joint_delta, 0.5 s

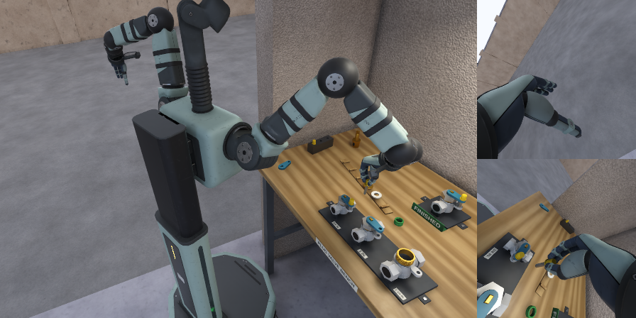R joints 157 29 -63 106 -63 -47 -85, 327 -437 173, 3 1 -100, 48 88 2, 6, tips 13 30 104, 19 48 104, 5 50 105, -8 36 47. L joints 167 10 -115 111 -43 -23 -7, 75 629 319, 0 3 -100, -31 -95 -2, 81, tips 13 10 103, 18 -89 104, 3 -89 105, -11 -90 102. Torso joints 719. Base. Camera -436 -739 810, 52 63 -58, 74 -67 -7

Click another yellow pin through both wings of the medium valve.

R571654412309436318477494t500512495i499495498m500493497r500500500 L499500501499500499502500 B500500500
